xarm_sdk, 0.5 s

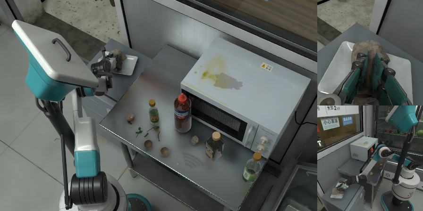R 188 850 749, 27 72 -64, 94 -35 0, 15. Camera 305 -543 2498, 4 51 -86, 98 -19 -7
arm.set_servo_cartesian([187.5, 850.3, 749.1, 179.9, -50.2, 69.7])
arm.set_gripper_position(108)

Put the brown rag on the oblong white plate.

arm.set_servo_cartesian([187.9, 850.0, 730.3, 180.0, -49.9, 69.9])
arm.set_gripper_position(66)
